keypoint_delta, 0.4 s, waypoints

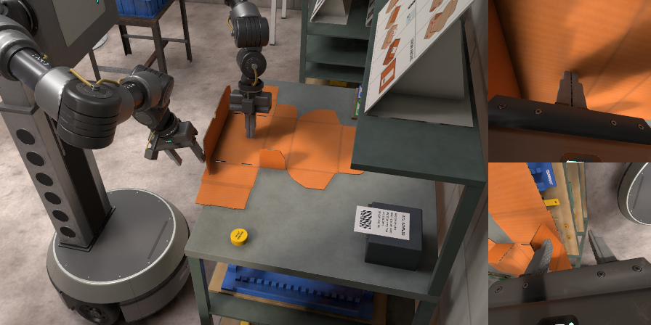R -181 864 965, 32 94 14, -94 29 20, 60. L -20 889 1096, -5 96 -26, 98 -1 -21, 0. Base. Camera 1725, -3 67 74, 100 4 0

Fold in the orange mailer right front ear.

R547488537492508505480500507 L500514501501500501492499503 B500500500
